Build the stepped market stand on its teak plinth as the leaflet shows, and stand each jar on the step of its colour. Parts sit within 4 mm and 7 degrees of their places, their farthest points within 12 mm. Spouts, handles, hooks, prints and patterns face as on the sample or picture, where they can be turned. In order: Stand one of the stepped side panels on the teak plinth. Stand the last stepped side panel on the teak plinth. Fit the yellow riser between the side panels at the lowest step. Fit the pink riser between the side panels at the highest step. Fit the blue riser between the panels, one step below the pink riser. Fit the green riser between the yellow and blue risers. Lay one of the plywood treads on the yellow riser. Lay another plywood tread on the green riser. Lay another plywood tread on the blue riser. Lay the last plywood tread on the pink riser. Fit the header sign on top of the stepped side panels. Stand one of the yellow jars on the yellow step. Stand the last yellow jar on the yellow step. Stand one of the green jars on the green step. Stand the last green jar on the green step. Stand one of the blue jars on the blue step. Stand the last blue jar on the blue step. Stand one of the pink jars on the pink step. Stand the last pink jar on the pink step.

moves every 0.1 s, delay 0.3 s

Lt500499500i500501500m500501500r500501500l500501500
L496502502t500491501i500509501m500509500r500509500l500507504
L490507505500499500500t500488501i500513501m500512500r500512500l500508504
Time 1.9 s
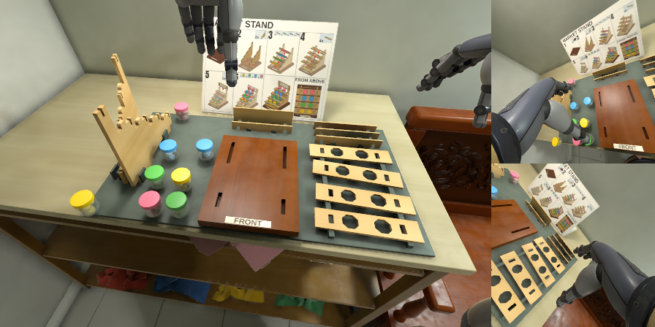C547 R590556348500600500474500597096t515488623i521606624m504606625r487607622l472604602e631521254 L492540349500600500526500403096t515512623i521394624m504394625r487393622l472396602e426509292 E486546

L482513510500496499500t500485501i500514501m500512500r500512500
L474518514501491499500t500487500i500512500m500512500r500512500l501507503
L468522516501484499500t500488500i500511500m500512500r500512500l501508503
L465525517501478498500t500487500i500511500m500512500r500512500l500515502
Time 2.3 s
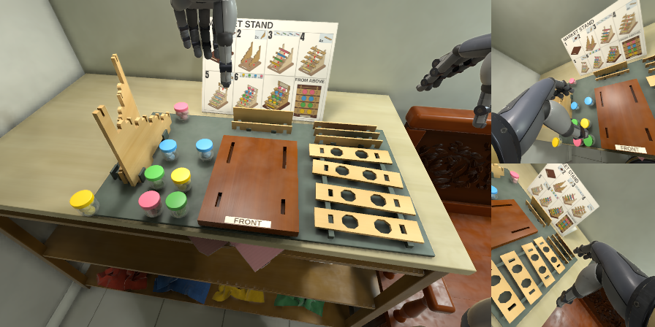C547 R590556348500600500474500597096t515488623i521606624m504606625r487607622l472604602e631521254 L487543352501600500530500404074t515497625i521410626m504407625r488407622l472404606e423511292 E486546

L463524518502474498500t500488500i500512500m500512500r500512500l500515501
L462524518502472499500t500490500i500512500m500512500r500512500l500511500
L461523517501471500500t500491500i500506500m500512500r500512500l500511500
L462522516500471500500t500493500i500506500m500505500r500505500l500505500
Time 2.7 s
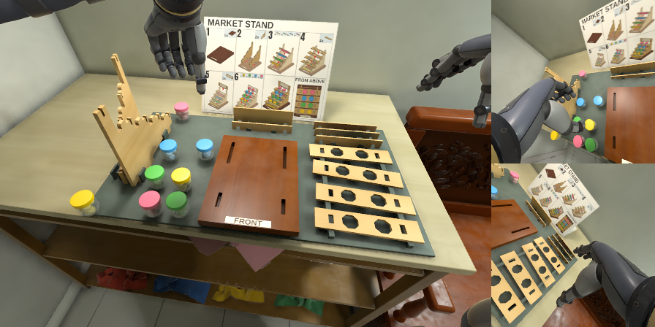C547 R590556348500600500474500597096t515488623i521606624m504606625r487607622l472604602e631521254 L472554359503600503560501420043t515482624i521425626m504423625r488422622l472421609e418516293 E486546

L461521516500471501500t500497500m500504500r500504500l500504500
L460521517499472501500t500501500i500502500m500501500l500502500
L460521516498473501500t500494498i500505499m500504499e509509507
L461520514497475501500t500499500i500501500m500501500e510506506
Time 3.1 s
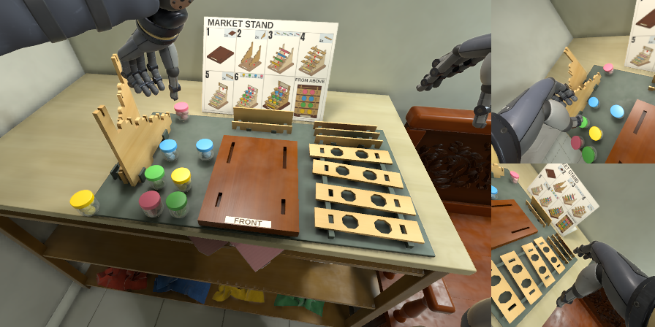C547 R590556348500600500474500597096t515488623i521606624m504606625r487607622l472604602e631521254 L455563366501600504588501453028t515475625i521432626m504431625r488431622l472429609e418520296 E486546

L465518512498481501500t500495499i500503499m500501499
L471518510499487500500t500501501i500498500m500499500
L479517507500493500500
L489515503
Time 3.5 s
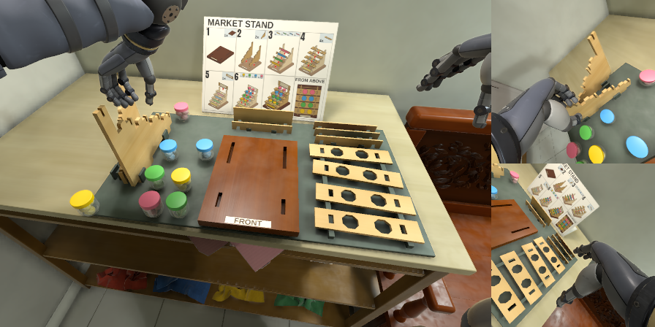C547 R590557348500600500474500597096t515488623i521606624m504606625r487607622l472604602e631522253 L440571371500600501598500481024t515473624i521434625m504433625r488432622l472430609e421525298 E486546

L496510501t500501500
L500505500500500500500
hold
hold
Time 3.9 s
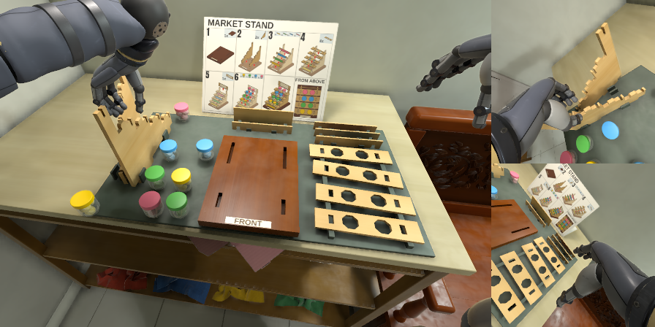C547 R590557348500600500474500597096t515488623i521606624m504606625r487607622l472604602e632522253 L434578373500600500599500487026t515473625i521433625m504433625r488432622l472430609e420529299 E486546

hold
L500504500
L501509501
L500515501499500500500
L500520500
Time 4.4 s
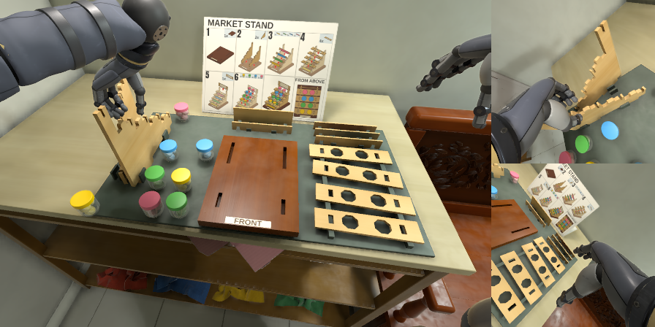C547 R590557348500600500474500597096t515488623i521606624m504606625r487607622l472604602e631522254 L435579374500600500599500488026t515474624i521433625m504433625r488432622l472430609e420529300 E486546

L500524500
L500524500
L500520499
L500514499
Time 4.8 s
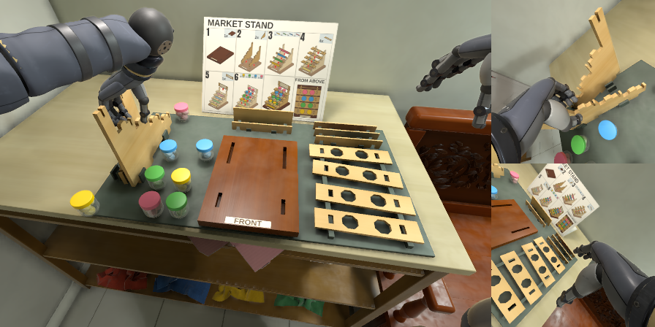C547 R590557348500600500474500597096t515488623i521606624m504606625r487607622l472604602e631522253 L435587374500600499599500488026t515474624i521433625m504433625r488432622l472430609e420533301 E486546

L499507500
hold
hold
hold
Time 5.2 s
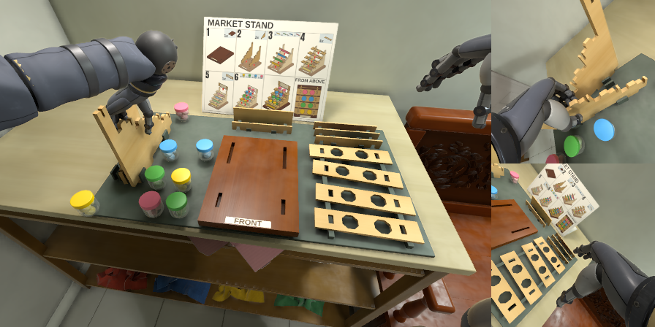C547 R590557348500600500474500597096t515488623i521606624m504606625r487607622l472604602e631522254 L435593374500600499599500488026t515474624i521433625m504433625r488432622l472430609e420536301 E486546

L501500500t500495500i500504500m500504500r500505500l500505500
L501501500501500500500
Lt500495500i500504500m500504500r500505500l500506500
Lt500496500i500504500m500504500r500505500l500506500
Lt500496500i500504500m500504500r500505500l500506500
Lt500496500i500505500m500504500r500505500l500506500
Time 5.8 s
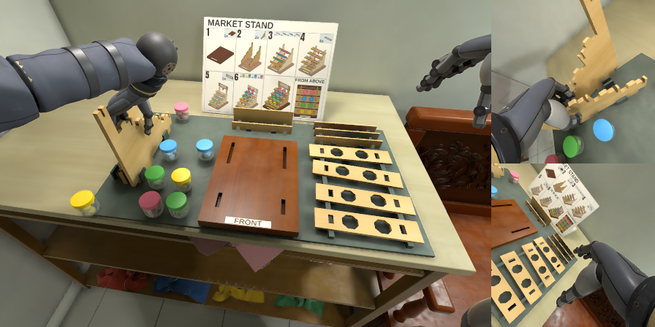C547 R590557348500600500474500597096t515488623i521606624m504606625r487607622l472604602e631522254 L435593374500600500599500488019t515470624i521436625m504436625r488436622l472434609e419536301 E486546

Lt500496500i500505500m500504500r500505500l501506500
Lt500496500i500505500m500504500r500505500l501506500
Lt499500500i500505500m500504500r500501500
Li500501500m500505500l500501499
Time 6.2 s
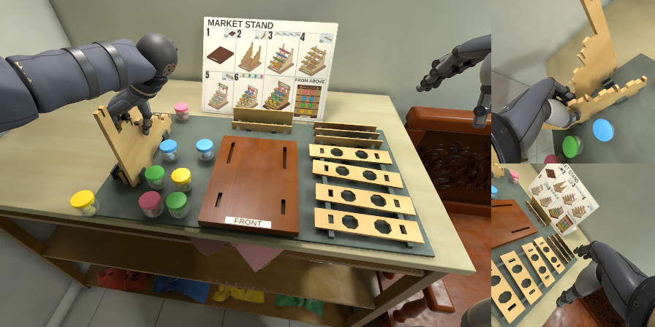C547 R590557348500600500474500597096t515488623i521606624m504606625r487607622l472604602e631522254 L435593374500600500599500488009t515465624i521441625m504441625r488442622l472442609e419536301 E486546

Lt500499499m500505500
Lt500493498i500503499m500500499r500501499l500501500
Lt501485496i500507498m500501499r500502499l501500500
Lt502479493i499511496m500504497r500503499
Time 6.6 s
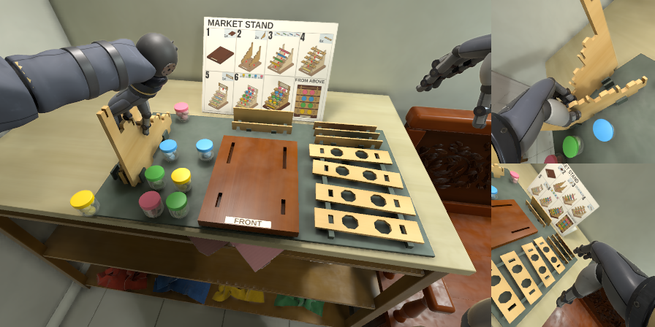C547 R590557348500600500474500597096t515488623i521606624m504606625r487607622l472604602e631522254 L435593374500600500599500487007t515467625i521444626m504445626r487444622l472446609e419536301 E486546

Lt502478492i499511496m500506497l500502499
Li499512495l500501500
Lr501503499
Ll500501500
L500500500500500500500l500502499
L500499500
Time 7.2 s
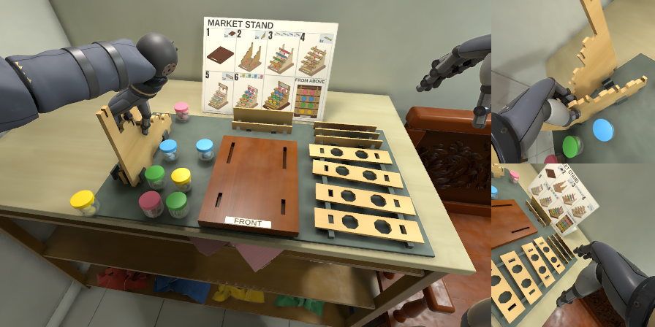C547 R590557348500600500474500597096t515488623i521606624m504606625r487607622l472604602e631522254 L435593374500600500599500487004t515464625i522446625m503445625r488445622l472446609e419536301 E486546

L500492500
L499483500500500500500
L499472499500501500500
L499465497500504500500
L496462491500513500500
L493464484500523501500
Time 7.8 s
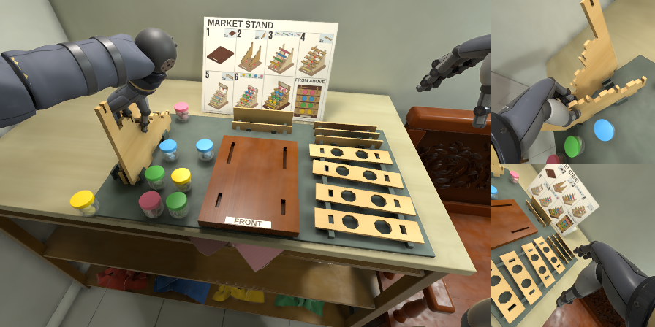C547 R590557348500600500474500597096t515488623i521606624m504606625r487607622l472604602e632521253 L435589374500600500599500487004t515464625i522446625m503445625r488445621l472446609e419533300 E486546

R499499499 L488471479500528501500
L484479475500530500500
L480487473500530500500
L478491473500530500500
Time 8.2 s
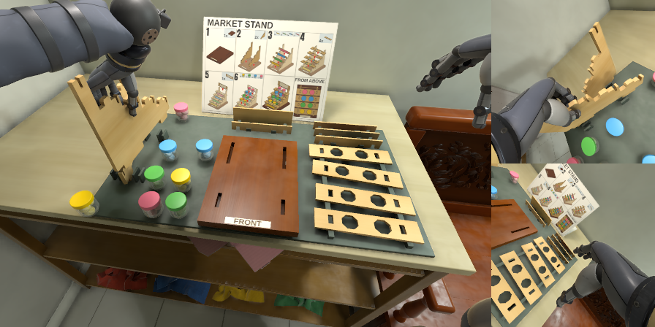C547 R590557348500600500474500597096t515488623i521606624m504606625r487607622l472604602e631522253 L433574369499600500593501463004t516464625i522445626m503445625r488446621l472447609e407524291 E486546

L478497474499528499500
L478501476499526499500
L479506479499521499500
L482508482499516499500
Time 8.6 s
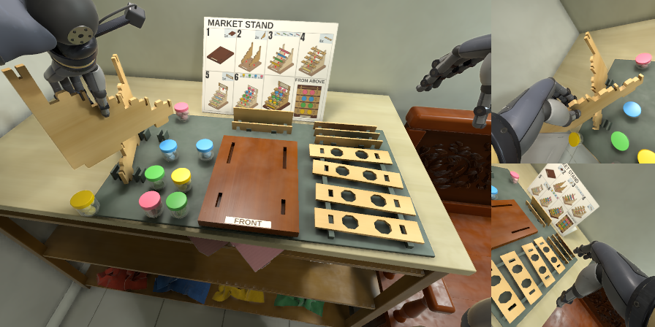C547 R590557348500600500474500597096t515488623i521606624m504606625r487607622l472604602e632522254 L423569357499600501564501423004t516464625i522445626m503445625r488446621l472447609e387523275 E486546

L487510488499510500500
L492510493500504500500
L497506497500501500500
hold
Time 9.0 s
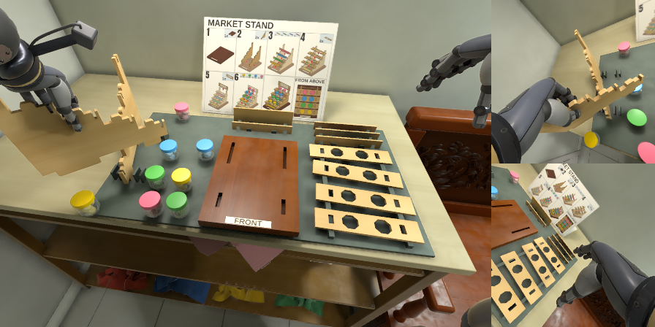C547 R590556348500600500474500597096t515488623i521606624m504606625r487607622l472604602e632522254 L416571349500600500544500410004t516464625i522445626m503445625r488446621l472447609e377529262 E486546

hold
hold
R500495500e500496500 L500495500e501493499
R500487500e500488500 L500487500e500486499
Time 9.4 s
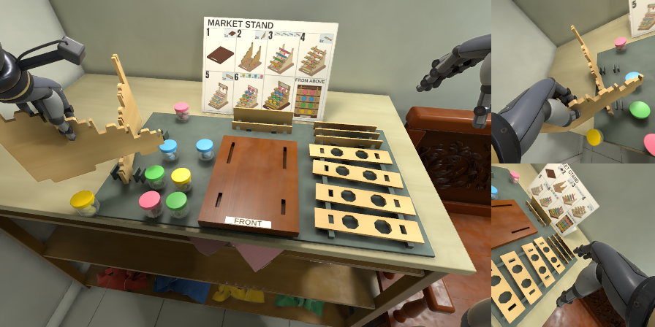C547 R590557348500600500474500597096t515488623i521606624m504606625r487607622l472604602e632522253 L415574348500600500542500409004t516464625i522445626m503445625r488446621l472447609e375530261 E486546

R500480499e500481500 L500478500e500480499
R500474499e500478500 L500474499e500477500
R500473499e500478501 L500473499e500476499
R500476500e500478501 L500476500e500477500
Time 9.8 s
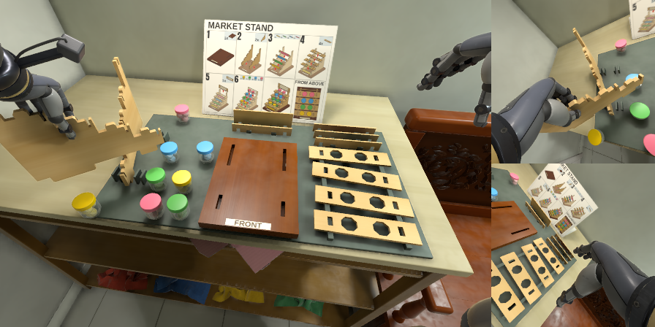C547 R590556348500600500474500597096t515488623i521606624m504606625r487607622l472604602e631522254 L414573348500600500542500409004t516464625i522445626m503445625r488446621l472447609e376530261 E486546

R500479500e500478500 L500478500e500478500
R500481500e500478500 L500480500t500480493i498513495m501505498e500479500
R500485500e500479499 L500484500e499481500
R500492500 L500492499e499490500
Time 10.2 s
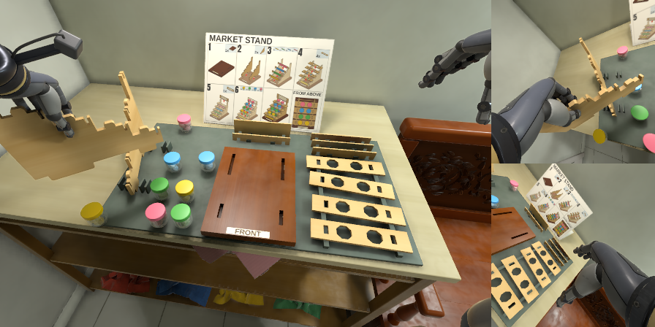C547 R590555348500600500474500597096t515488623i521606624m504606625r487607622l472604602e631522254 L414572348500600500542500409004t516464625i522445626m503445625r488446621l472447609e376530261 E486546

Le500497500
L500500500
hold
hold
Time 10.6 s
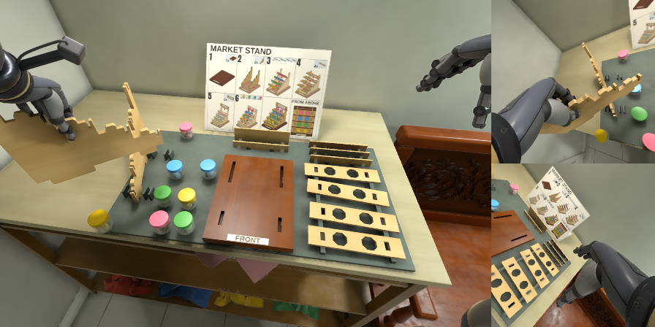C547 R590557348500600500474500597096t515488623i521606624m504606625r487607622l472604602e631521254 L414574348500600500542500409004t515464625i520445626m504445625r488446621l472447608e376530261 E486546

hold
B501500494
B504500483
B507500468
R502501500 L502499502 B509500455
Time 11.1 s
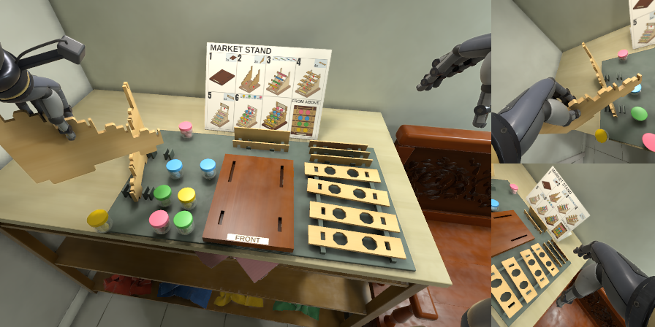C547 R590556348500600500474500597096t515488623i521606624m504606625r487607622l472604602e632521253 L415574348500600500542500409004t515464625i520445626m504445625r488446621l472447608e376529261 E486546

B511499444
R502500499 B514499436
L502499500 B515499430
L501500501500501500500 B516499427
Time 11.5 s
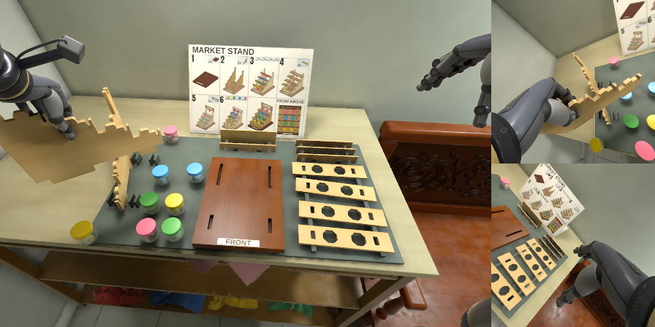C547 R590556347500600500474500597096t515488623i521606624m504606625r487607622l472604602e632521251 L415574348500600500542500409004t515464625i520445626m504445625r488446621l472447608e377529265 E486546

B516499425
B516499426
B515499429
B514499435
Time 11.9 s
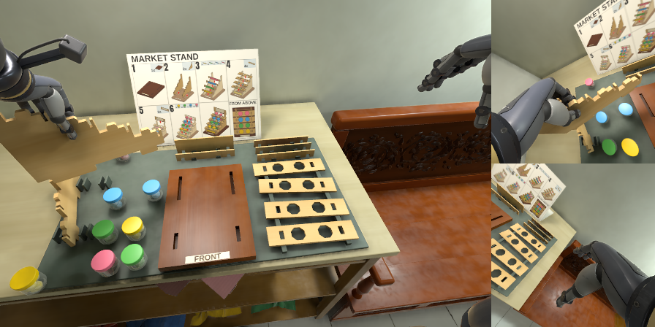C547 R590556347500600500474500597096t515488623i521606624m504606625r487607622l472604602e632521253 L415574348500600500541500409004t515464625i520445626m504445625r488446621l472447608e376529261 E486546

B512499444
B509499455
L499499498 B507500468
R499499499 B504500481
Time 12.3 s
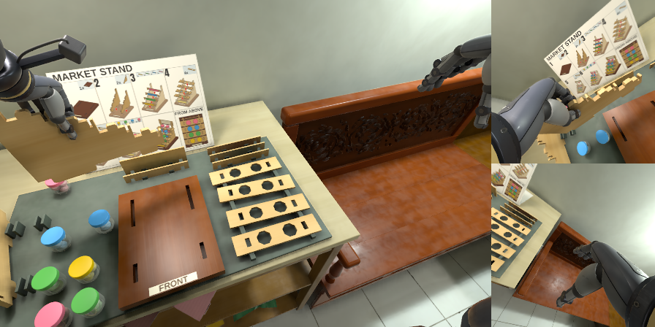C547 R590556347500600500474500597096t515488623i521606624m504606625r487607622l472604602e632521251 L415574348500600500541500409004t515464625i520445626m504445625r488446621l472447608e376529264 E486546

L498499498
R498499500 L498499498500499500500
hold
L500499500
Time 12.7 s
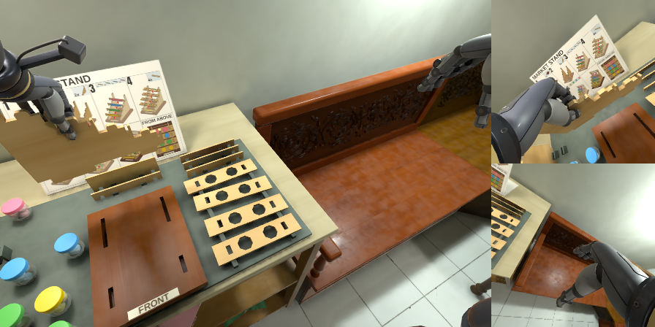C547 R590556347500600500474500597096t515488623i521606624m504606625r487607622l472604602e631521253 L415574348500600500541500409004t515464625i520445626m504445625r488446621l472447608e376529261 E486546

hold
Li500514494r500501500
hold
hold
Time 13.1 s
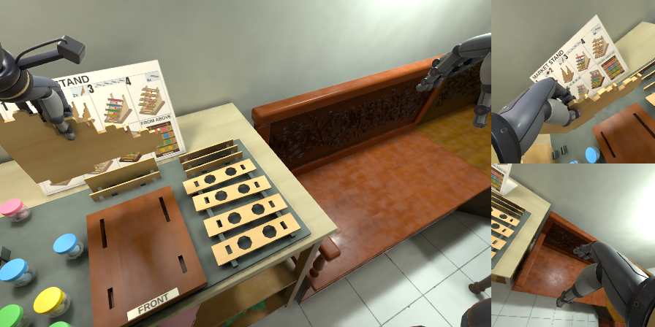C547 R590556348500600500474500597096t515488623i521606624m504606625r487607622l472604602e631521253 L415574348500600500542500409004t515464625i520445626m504445625r488446621l472447608e376529261 E486546

E504500
E524500
E555500
E588500
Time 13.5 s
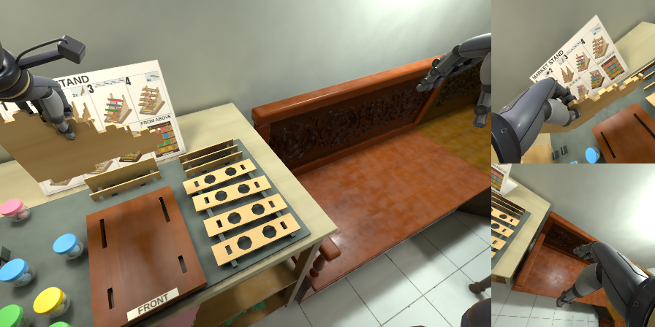C547 R590556347500600500475500597096t515488623i521606624m504606625r487607622l472604602e632521253 L415574348500600500542500409004t515464625i520445626m504445625r488446622l472447608e376529261 E486546

E608500
E610500
E592500
E559500
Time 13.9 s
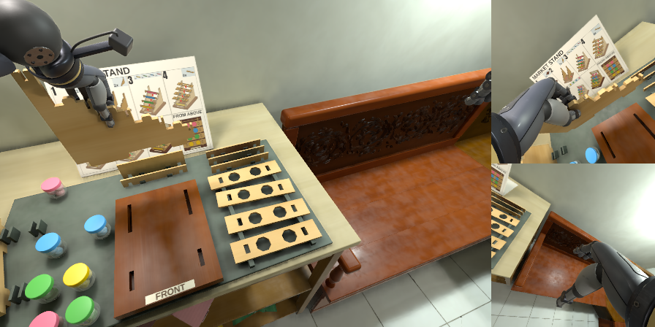C547 R615556323500600500499500600096t515488623i521606624m504606625r487607622l472604602e632521222 L445574366500600500519500402004t515464625i520445626m504445625r488446622l472447608e386529291 E500546

hold
hold
hold
hold
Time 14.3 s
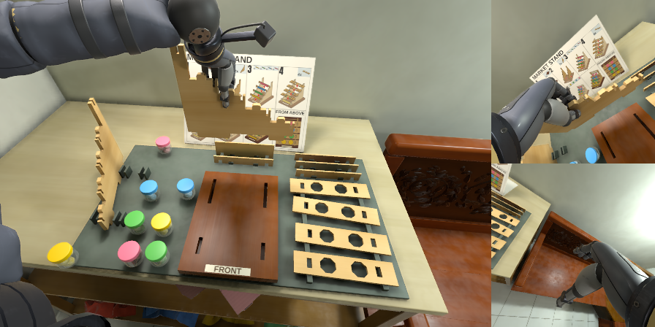C547 R640556275500600500536500593096t515488623i521606624m504606625r487607622l472604602e618521174 L497574378500600500481500402004t515464625i520445626m504445625r488446622l472447608e415529330 E521546

hold
hold
L500502493499496500500
L499505487498492500500
L499505485497485499500
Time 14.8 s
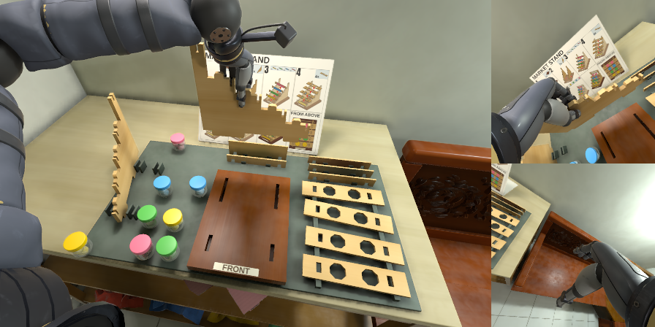C547 R640556273500600500537500593096t515488623i521606624m504606625r487607622l472604602e618521173 L499574378500600500480500402004t515464625i520445626m504445625r488446622l472447608e416529331 E522546

L499505485496478498500
L498505486495472497500
L498506487494469497500
L498505488494467496500
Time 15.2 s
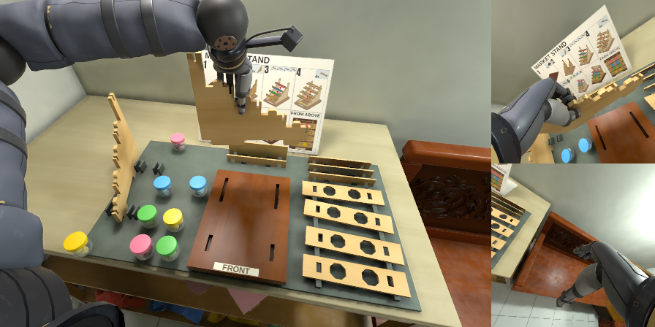C547 R640556273500600500537500593096t515488623i521606624m504606625r487607622l472604602e618521173 L499576372502600496502496400004t515464625i520445626m504445625r488446622l472447608e419528331 E522546

L497505488495467496500
L497505489496466496500e513496503
L497505489497466495500e512495502
L497504488498466495500e510488499
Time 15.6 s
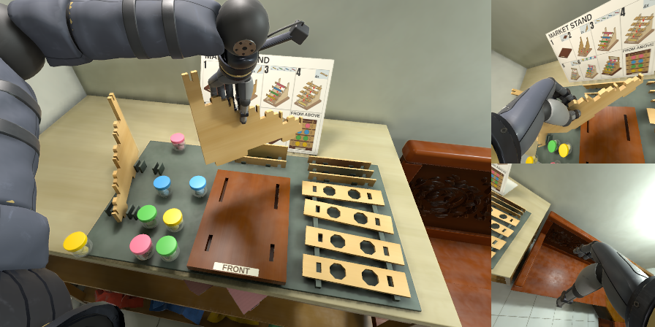C547 R640556273500600500537500593096t515488623i521606624m504606625r487607622l472604602e618521173 L498579365513599491552486416004t515464625i520445626m504445625r488446622l472447608e425527334 E522546

L496504488498466495500e510483497
L497504488499466496500e510484497
L497504488500466496500e509492499
L497505488500466497500e509491498
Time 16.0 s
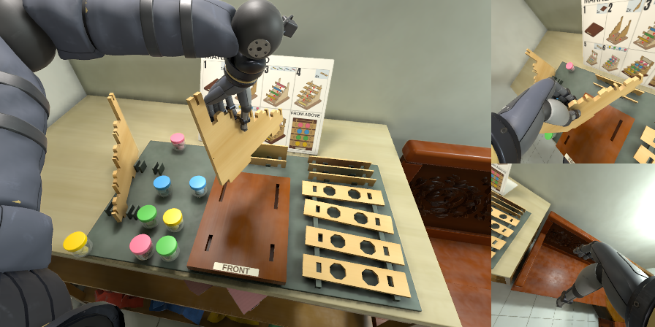C547 R640556273500600500537500593096t515488623i521606624m504606625r487607622l472604602e618521173 L497581361522597496582479447004t515464625i520445626m504445625r488446622l472447608e429523333 E522546

L497505489500465497500e509489497
L497504489501465498500e509492498
L497504489501465499500e507498501
L497505489500466500500e506501502
